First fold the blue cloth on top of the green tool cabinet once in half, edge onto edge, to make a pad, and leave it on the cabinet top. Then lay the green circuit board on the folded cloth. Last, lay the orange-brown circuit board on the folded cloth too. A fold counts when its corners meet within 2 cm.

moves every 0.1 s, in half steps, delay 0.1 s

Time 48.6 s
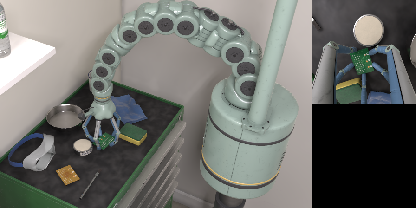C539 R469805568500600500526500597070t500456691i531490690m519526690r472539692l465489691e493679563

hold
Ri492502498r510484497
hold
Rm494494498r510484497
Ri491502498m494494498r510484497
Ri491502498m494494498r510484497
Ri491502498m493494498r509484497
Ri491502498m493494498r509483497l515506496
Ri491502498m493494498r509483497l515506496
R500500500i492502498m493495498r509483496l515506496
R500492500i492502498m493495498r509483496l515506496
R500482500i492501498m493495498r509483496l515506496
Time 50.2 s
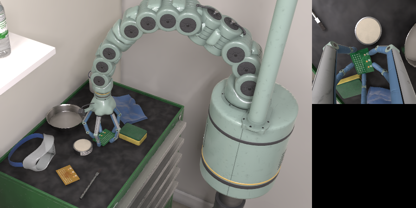C539 R469798568500600500526500597070t500456691i531490690m519526690r472538691l465489691e495674563

R500482500i493501499m493496499r508483497l515506496
Ri493501499m493496499r508483497l515506496
Ri493501498m493496498r508483496l516506495
Ri492501498m493495498r508483497l516506496
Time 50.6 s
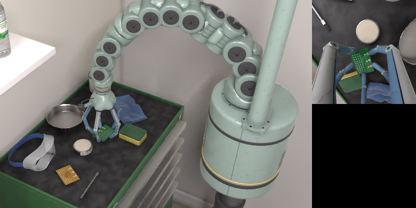C539 R469794568500600500526500597070t500456691i532490691m519526691r472538691l465489691e496670562

R500496502i492501498m493496498r508483497l514506496
R503480507500502500500i492501498m493496498r508483497l513506497
R509466516500506500500i493501499m493496498r508483497l514506497
R526464542500514500500t499513497i493501498m493496498r508482497l514506496
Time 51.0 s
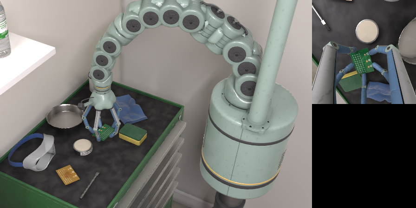C539 R469793568500600500526500596070t500456691i532490690m519526691r472538691l465489691e496669563

R541472569500520498500i493500499m493496498r508482497l515506496
R554486588500526498500i493500498m493496498r508482497l515506496
R558496595500530498500i493500498m493496498r508482496l515506496
R558500597500530500500i493500498m493496498r508482496l515506496
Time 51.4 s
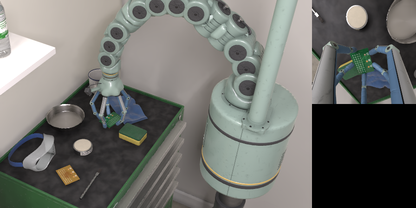C539 R475787579500600500537500593070t500456691i532490691m519526690r472538691l465489691e502663573

R556502597500528500500i493500498m493497498r507482496l515506496
R553514590502528498500i493500499m493497498r507482497l515506496
R547528579502524498500i493500499m492497498r507482497l515506496
R534546554500516498500i493500499m492497498r507482497l515506496
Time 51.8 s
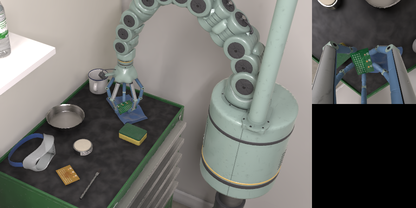C539 R488787600499600499556501583070t500456691i532490690m519526690r472538691l465489691e510662590

R520556531500510498500i493500498m492497498r507482496l515506496
R509550514i493500499m492497499r507482497l515506497
R503538505502502500500i493500499m492497499r507482497l515506497
R500528502i494500499m492497499r507482497l514506497
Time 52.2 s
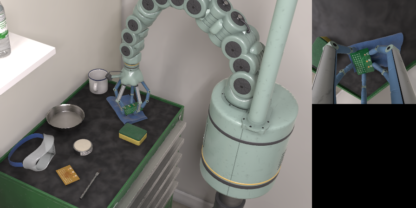C539 R494798610501600499565500576071t500456691i532490690m519526690r472538691l465489691e511671599

R498522500t500510498i495500499m494498499r505486498l511505497
R500514500t500503499i498500499m498499499r502495499l504502499
Rt500499500i501500500m500501500r500501500l499500500
Rt500499500i501500500m501501500r499501500l499500500
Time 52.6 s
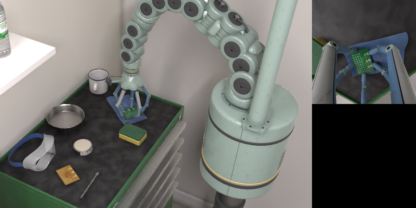C539 R494803610500600500566500575071t500455691i533489691m519527691r472539691l465489691e510676599

Rt500499500i502499500m501502500r499501500l499500500
Rt500498500i503499500m502502500r499502500l498499500
Rt500494500i507498500m504506500r497504500l493498500
Rt500490500i516495500m510514500r494508500l486495500
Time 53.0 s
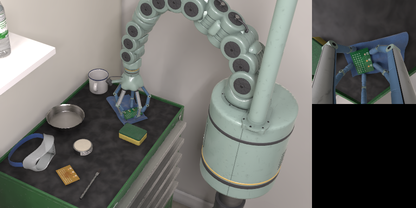C539 R494803610500600500566500575076t500453691i535489691m521529691r471540691l463488691e510676599

Rt500493500m510513500r496506500
Rt500499500r499502500
Rr501498500
Ri502500501m501501501r502497500
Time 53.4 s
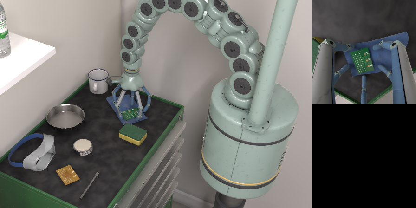C539 R494803610500600500566500575098t500444691i549484691m530542691r466547691l450484691e510676599

Rl499500500
hold
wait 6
R500488500
R500474500t500497500i502499500m502502500r499502500l497499500
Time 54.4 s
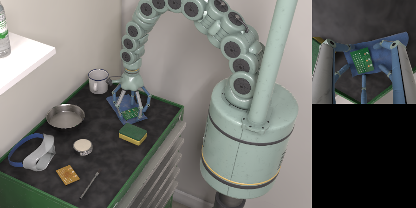C539 R494803610500600500566500575096t500446691i552483692m532544692r468544691l449483691e510676599

R500458500
R500450500i502499500
R498456500
R500468500
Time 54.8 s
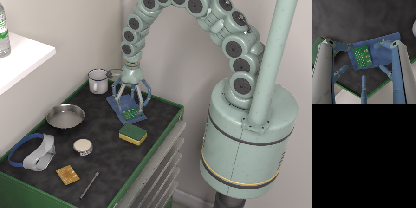C539 R494794610500600500566500575101t500443691i554483692m533546692r467546691l446482691e512668598

R500482500
hold
hold
hold
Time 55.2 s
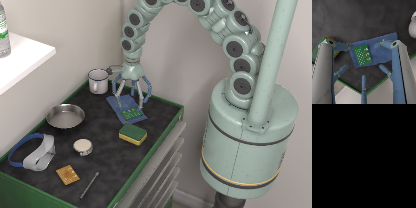C539 R494791610500600500566500575101t500443691i554482692m533546692r467546691l446482691e513665597

R495484493
R486472479500498500500
R469478451500494500500
R456494424500490500500
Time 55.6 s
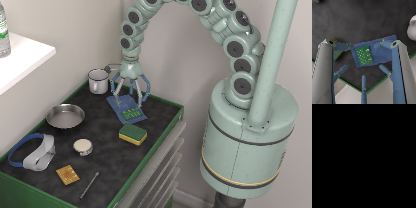C539 R492787607500600500565500576101t500443691i554482692m533546692r467546691l446482691e513662595

R446500412500490500500
R445500407500490500500
R443500407500488500500
R443500407498490502500
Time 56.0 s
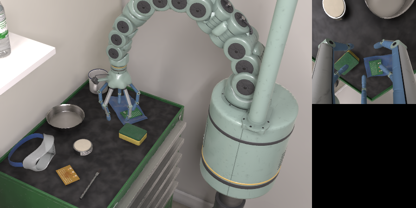C539 R483786591500600501560499580101t500443691i554482692m533546692r467546691l446482691e505662579

R443500407498490502500
R443500407498490502500
R443500407498488502500
R443500407498488502500
